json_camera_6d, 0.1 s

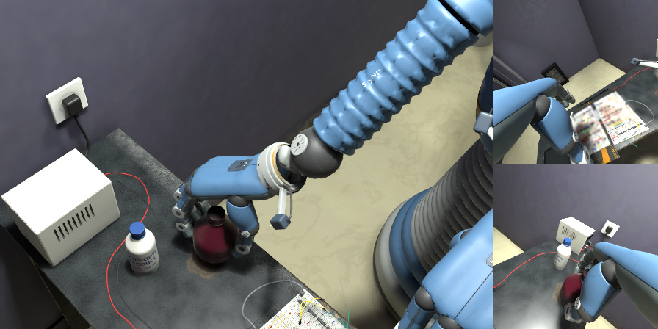R -65 139 1038, -13 72 68, -88 -40 25, 79, tips 27 20 198, 37 123 199, 7 126 199, -22 119 194. L 254 217 735, -4 61 79, 69 -56 47, 154, tips 26 17 196, 37 -167 199, 7 -168 200, -22 -169 194. Camera 982, 4 -61 -79
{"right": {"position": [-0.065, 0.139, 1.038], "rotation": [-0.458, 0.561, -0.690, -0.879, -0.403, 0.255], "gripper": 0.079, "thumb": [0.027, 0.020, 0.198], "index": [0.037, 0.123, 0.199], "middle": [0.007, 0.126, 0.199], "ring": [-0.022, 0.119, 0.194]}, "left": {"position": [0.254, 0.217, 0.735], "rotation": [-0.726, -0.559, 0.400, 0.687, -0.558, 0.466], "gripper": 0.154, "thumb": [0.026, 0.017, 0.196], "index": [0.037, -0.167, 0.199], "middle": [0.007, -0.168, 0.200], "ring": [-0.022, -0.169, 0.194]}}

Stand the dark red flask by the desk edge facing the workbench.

{"right": {"position": [-0.037, 0.159, 1.036], "rotation": [-0.458, 0.566, -0.685, -0.880, -0.397, 0.260], "gripper": 0.064, "thumb": [0.027, 0.032, 0.197], "index": [0.037, 0.116, 0.199], "middle": [0.007, 0.120, 0.198], "ring": [-0.022, 0.119, 0.194]}, "left": {"position": [0.254, 0.216, 0.735], "rotation": [-0.726, -0.560, 0.399, 0.686, -0.556, 0.468], "gripper": 0.154, "thumb": [0.026, 0.017, 0.196], "index": [0.037, -0.167, 0.199], "middle": [0.007, -0.168, 0.200], "ring": [-0.022, -0.169, 0.194]}}
